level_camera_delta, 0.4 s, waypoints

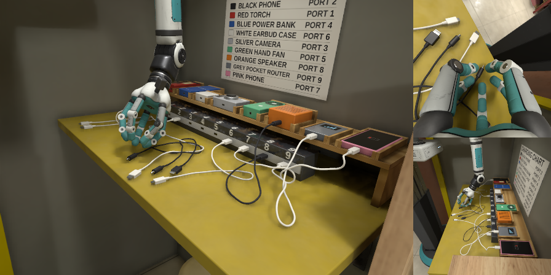R -158 250 663, -24 76 -60, -79 20 58, 33, tips 0 -24 146, 23 -8 146, 14 20 146, -14 20 146, -23 -7 146. Base. Camera 300, 2 34 94, 100 -5 0

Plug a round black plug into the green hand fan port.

R495523493500502499499t500500500i500500500m500500500r500500500l500500500 B500500500
